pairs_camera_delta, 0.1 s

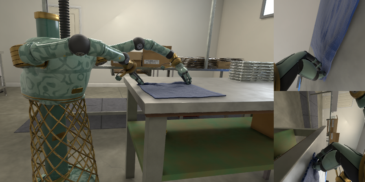R 20 -45 903, 63 68 37, -22 -31 93, 4, tips 11 26 106, 18 45 106, 3 41 106. L 288 -49 971, 45 86 25, -22 -16 96, 5, tips 12 -30 105, 17 -48 106, 4 -46 105. Camera 969, 4 -98 -22

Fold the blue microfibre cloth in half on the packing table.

R: position x=+1 y=+2 z=+0 rotation rx=-0.2 ry=-0.1 rz=+0.1 grip=-4 thumb thumb_x=+3 thumb_y=+16 thumb_z=-4 index index_x=-1 index_y=-9 index_z=-3 middle middle_x=+0 middle_y=-2 middle_z=-1 | L: position x=+0 y=+2 z=+1 rotation rx=+0.2 ry=+0.0 rz=+0.1 grip=-5 thumb thumb_x=+1 thumb_y=-5 thumb_z=+0 index index_x=+1 index_y=+5 index_z=+0 middle middle_x=+0 middle_y=+5 middle_z=+0
